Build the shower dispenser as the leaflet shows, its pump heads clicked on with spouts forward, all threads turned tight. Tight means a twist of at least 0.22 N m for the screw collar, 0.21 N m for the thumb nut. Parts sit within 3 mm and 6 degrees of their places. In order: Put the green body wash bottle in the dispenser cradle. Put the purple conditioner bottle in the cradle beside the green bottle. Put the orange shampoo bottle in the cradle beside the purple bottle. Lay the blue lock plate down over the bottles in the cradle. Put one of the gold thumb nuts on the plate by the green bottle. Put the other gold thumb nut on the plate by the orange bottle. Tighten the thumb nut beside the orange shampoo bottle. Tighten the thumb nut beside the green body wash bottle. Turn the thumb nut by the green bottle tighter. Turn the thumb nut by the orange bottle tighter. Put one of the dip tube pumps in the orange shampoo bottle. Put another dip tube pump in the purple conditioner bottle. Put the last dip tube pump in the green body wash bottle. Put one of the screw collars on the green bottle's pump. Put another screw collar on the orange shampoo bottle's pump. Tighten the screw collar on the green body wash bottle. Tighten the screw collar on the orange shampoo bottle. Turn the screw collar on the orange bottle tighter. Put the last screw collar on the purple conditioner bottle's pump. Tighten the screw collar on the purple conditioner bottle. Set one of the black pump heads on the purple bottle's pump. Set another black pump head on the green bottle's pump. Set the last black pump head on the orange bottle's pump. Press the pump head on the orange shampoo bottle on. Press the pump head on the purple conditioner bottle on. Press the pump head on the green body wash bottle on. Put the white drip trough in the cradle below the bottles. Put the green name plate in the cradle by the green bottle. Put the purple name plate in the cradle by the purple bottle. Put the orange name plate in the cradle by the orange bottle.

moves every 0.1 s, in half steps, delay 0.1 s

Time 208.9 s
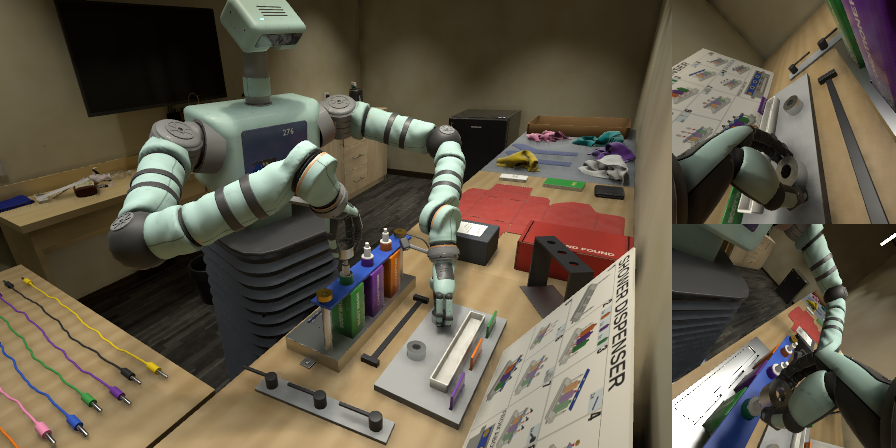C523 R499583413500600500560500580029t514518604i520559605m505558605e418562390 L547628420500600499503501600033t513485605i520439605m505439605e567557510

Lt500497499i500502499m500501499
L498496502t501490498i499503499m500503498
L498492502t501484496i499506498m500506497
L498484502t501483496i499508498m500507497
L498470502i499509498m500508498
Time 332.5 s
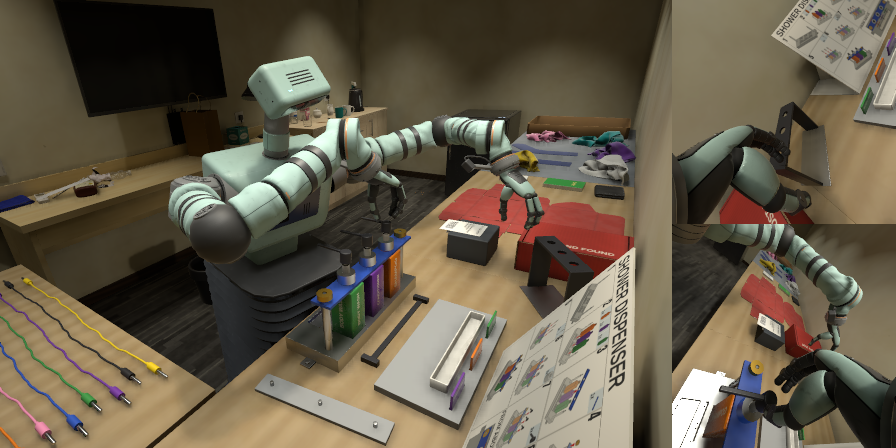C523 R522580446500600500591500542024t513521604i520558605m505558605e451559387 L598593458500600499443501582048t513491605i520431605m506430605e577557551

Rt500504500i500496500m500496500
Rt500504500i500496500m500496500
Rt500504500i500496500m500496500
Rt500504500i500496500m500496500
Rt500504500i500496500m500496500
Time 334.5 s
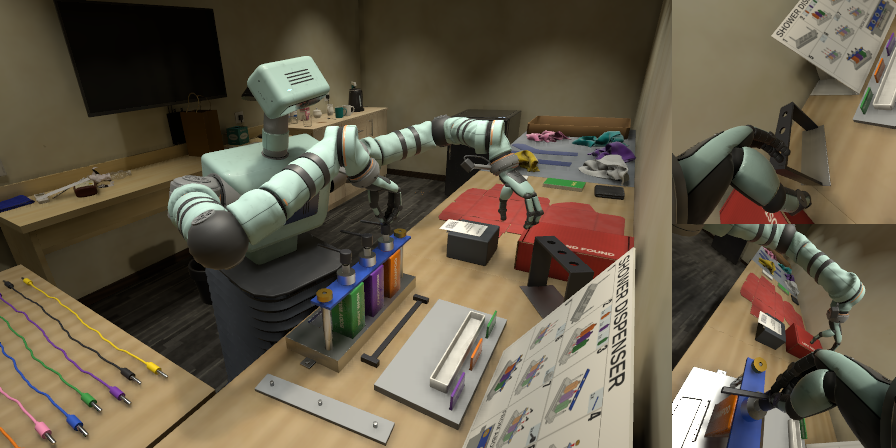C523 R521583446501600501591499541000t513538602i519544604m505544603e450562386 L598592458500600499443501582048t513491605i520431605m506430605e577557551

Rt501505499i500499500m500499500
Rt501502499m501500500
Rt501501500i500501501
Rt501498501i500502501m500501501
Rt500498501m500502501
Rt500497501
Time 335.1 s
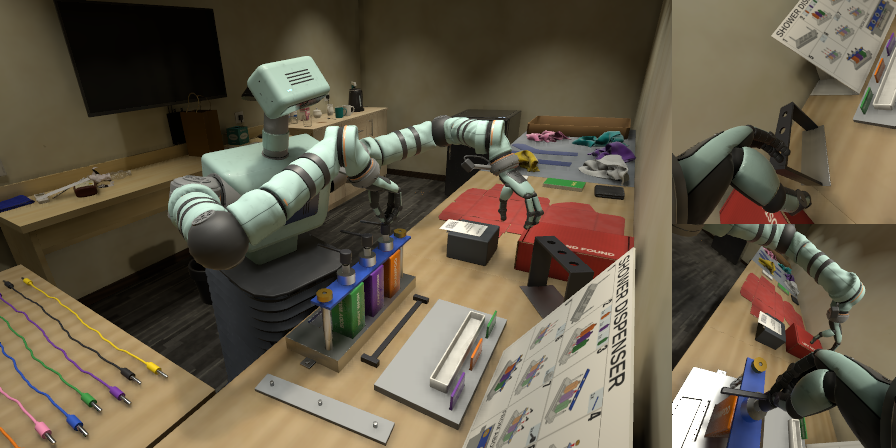C523 R521583446501600501591499541000t513538602i519544604m505544603e450562386 L598592458500600499443501582048t513491605i520431605m506430605e577557551

R498510498m500502501
R498508498i501502501
R498504498t501498501m500501501
R498502498t501500501i500501501m500500501
R498500500t501500500
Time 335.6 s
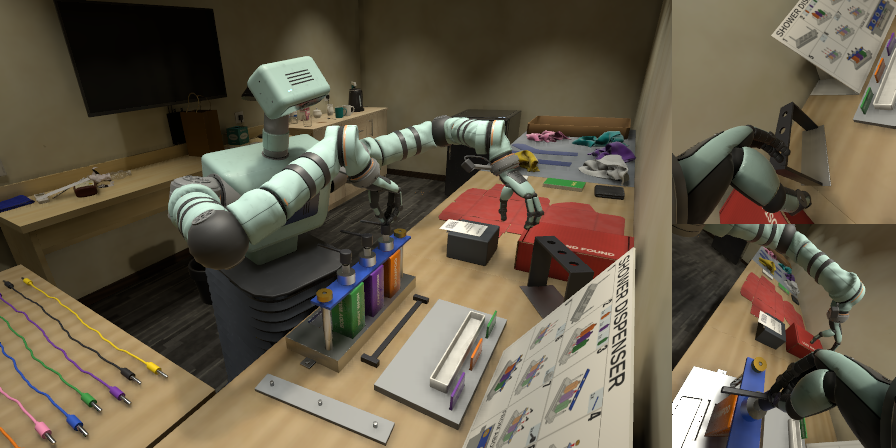C523 R521583446500600501591499542000t513537603i520544604m505545604e450561386 L598593458500600499443501582048t513491605i520431605m506430605e577557551

R498500500
R498498500t500498500m500501500
R498494500i501502500
R496488501t500495502i501503501m500503501
R496484503
hold
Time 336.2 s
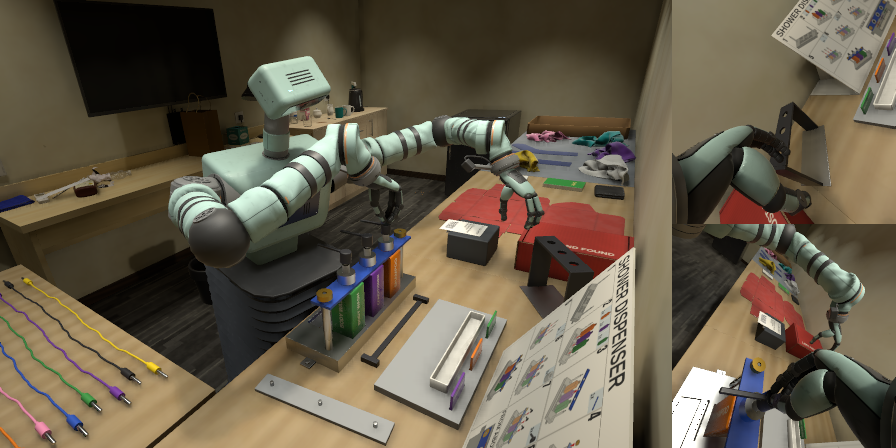C523 R522582446500600500591500542000t513534603i520546605m505546604e451560387 L598593458500600499443501582048t513491605i520431605m506430605e577557551

Rt500499500
hold
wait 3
R496498499
hold
hold
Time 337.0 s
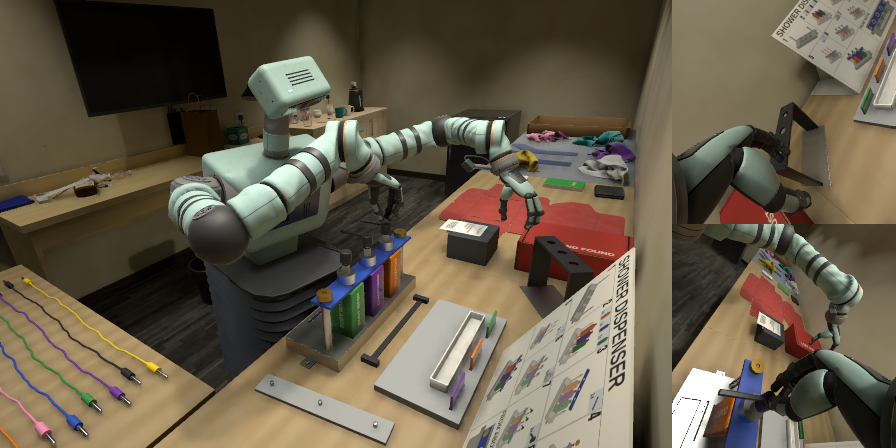C523 R522581446500600500591500542004t513531604i520548605m505548605e451559387 L598592458500600499443501582048t513491605i520431605m506430605e577556551

hold
R495478497
R490462490
R473464466e471496487
R455476443
R449494432
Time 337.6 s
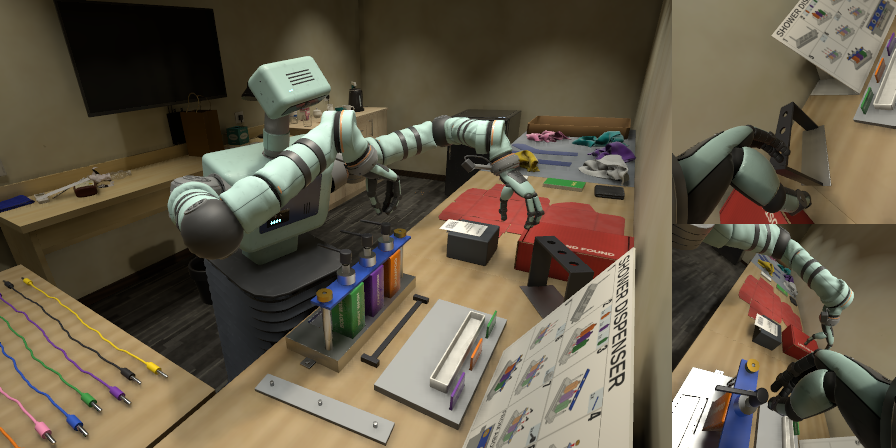C523 R519575442500600500591500541004t513531604i520548605m505548605e447557385 L598593458500600499443501582048t513491605i520431605m506430605e577556551

R453510435
R470524461
R487530486
R496518499
R498504500
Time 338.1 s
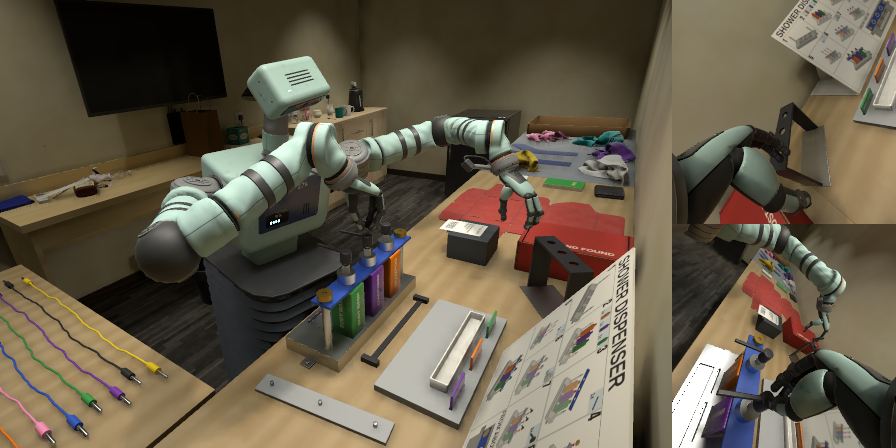C523 R510579429501600501591499542004t513531604i520548605m505548605e433563380 L598592458500600499443501582048t513491605i520431605m506430605e577557551

hold
hold
R498502502500498500500
R499506504
R499506504
R496506503
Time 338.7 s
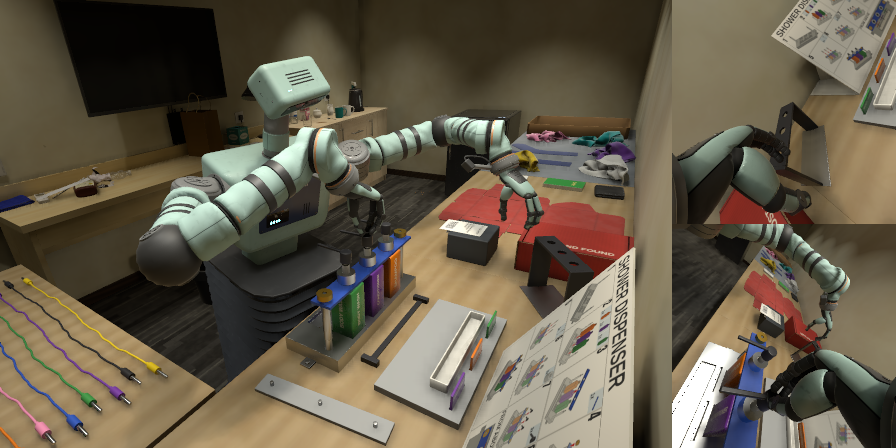C523 R510581430500600500591500542004t513531604i520548605m505548605e433564380 L598593458500600499443501582048t513491605i520431605m506430605e577557551

R496508501
R496512499
R496514499
R496516499m501503502
R498516498m501505503
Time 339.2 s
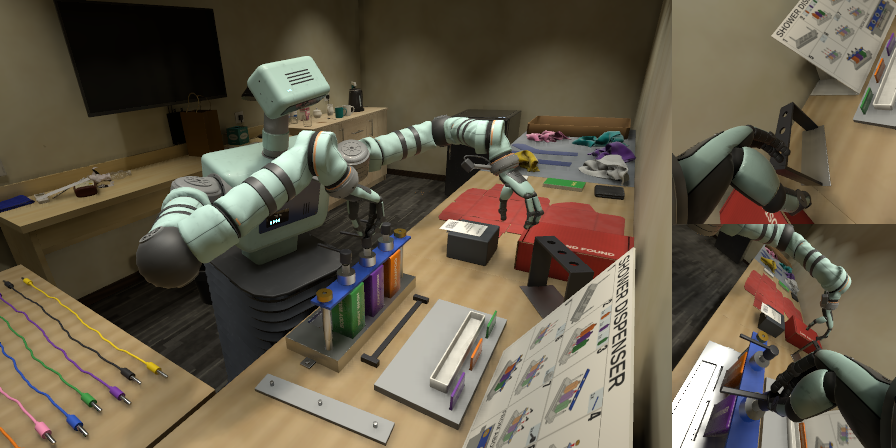C523 R510582430501600500591499542003t512530604i520547605m505544603e433565380 L598592458500600499443501582048t513491605i520431605m506430605e577557551

R498516498m501506504
Rm501506504
R496512501m501507505
hold
Rm501508505
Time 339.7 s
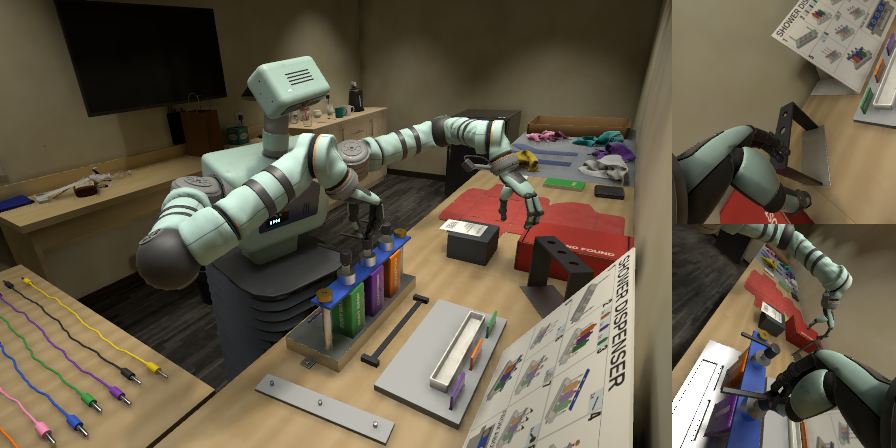C523 R510583430501600500591499542003t512531604i520548606m505545603e433565380 L598593458500600499443501582048t513491605i520431605m506430605e577557551

Rt501500501m501509505
Rm501510505
hold
Ri499499499m501510505
Rm501511505
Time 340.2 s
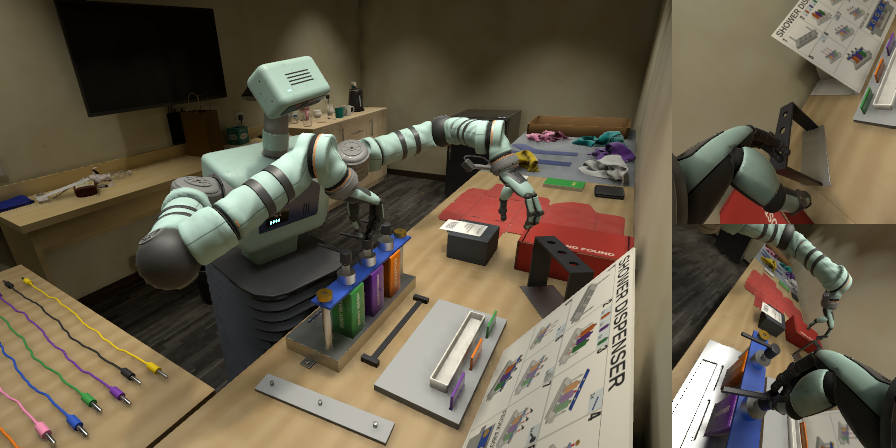C523 R510583430501600500591499542002t512532605i520549606m505545604e433565380 L598593458500600499443501582048t513491605i520431605m506430605e577557551

R498510498i499498499m501511506
R498506500
R498504500t502498500m501512506
R498504500t502497500i500497500
R498502500i500496499m501513505
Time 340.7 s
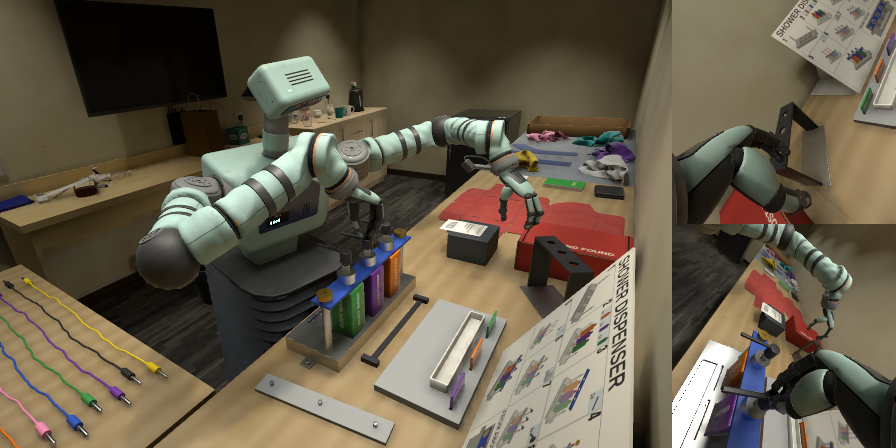C523 R510583430501600500591500542003t513532605i520549605m505546605e433565380 L598593458500600499443501582048t513491605i520431605m506430605e577557551

R498500500t500499500
R498498500t499501500m500513505
R498498500i500499500m500510504
R498492502t499501500i500501501
R498488502i500502501m500505502
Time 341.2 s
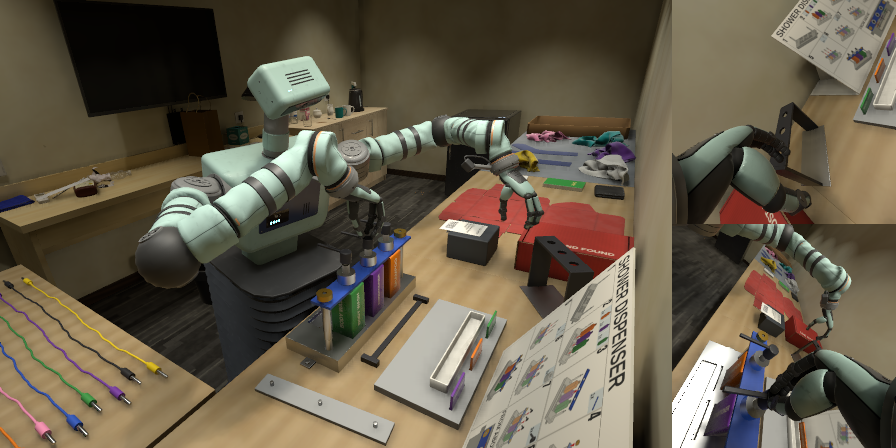C523 R510581430500600500591500542008t513531605i520546605m506556609e433564380 L598593458500600499443501582048t513491605i520431605m506430605e577557551

Rm500496498
Rm500491496
R496496501m500491496
hold
R496494501
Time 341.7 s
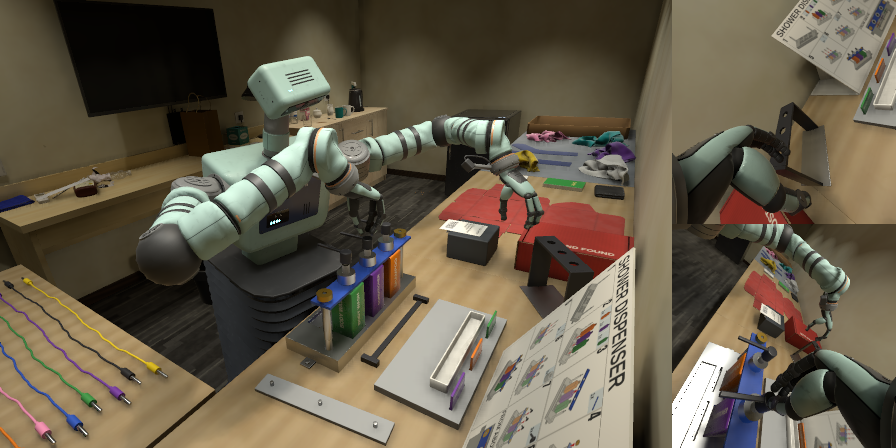C523 R510580430500600500591500542005t513531605i520548606m506549606e433563380 L598592458500600499443501582048t513491605i520431605m506430605e577556551

R496480499
R490466490
R473466466
R457476443e450504491
R451494434
